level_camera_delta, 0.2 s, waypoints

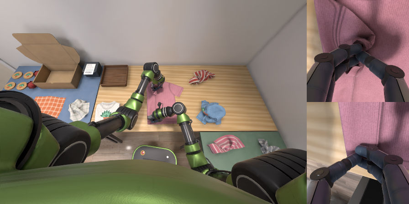R -10 780 254, -42 91 -2, 90 42 5, 0, tips 0 -3 141, 12 5 146, -12 4 146. L 17 782 516, -17 99 -1, 99 17 2, 0, tips 0 5 145, 12 -2 145, -12 -4 147. Base. Head 9 63. Camera 813, 0 89 45, 100 0 0

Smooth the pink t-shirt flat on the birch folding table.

R500498500500500500503t500489503i500508501m500508501 L502499500t500484489i500509494m500512491 B500500500
